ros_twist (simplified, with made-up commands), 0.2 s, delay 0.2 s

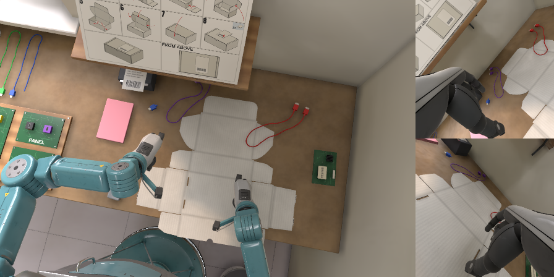R 393 -291 87, -2 -1 -100, 100 8 -2, 46, tips 15 3 124, 15 85 119, 6 44 74. L 464 -26 238, 3 3 -100, -98 20 -2, 49, tips 15 -3 124, 16 -89 124, 6 -44 74. Base. Camera 292 -204 1286, 22 3 -98, 14 -99 0

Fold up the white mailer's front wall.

right_twist: {linear: {x: 0.150, y: -0.046, z: -0.038}, angular: {x: -0.07, y: 0.12, z: 0.55}}
right_gripper: {position: 0.031}
right_thumb: {thumb_x: 0.002, thumb_y: -0.006, thumb_z: 0.005}
right_index: {index_x: -0.002, index_y: 0.000, index_z: -0.006}
right_middle: {middle_x: 0.000, middle_y: 0.000, middle_z: 0.000}
left_twist: {linear: {x: -0.051, y: -0.164, z: -0.214}, angular: {x: 0.17, y: -0.16, z: -1.12}}
left_gripper: {position: 0.029}
left_thumb: {thumb_x: 0.003, thumb_y: -0.020, thumb_z: -0.021}
left_index: {index_x: 0.000, index_y: 0.000, index_z: 0.000}
left_middle: {middle_x: 0.000, middle_y: 0.000, middle_z: 0.000}
cmd_vel: {linear: {x: 0.000, y: 0.000}, angular: {z: 0.00}}
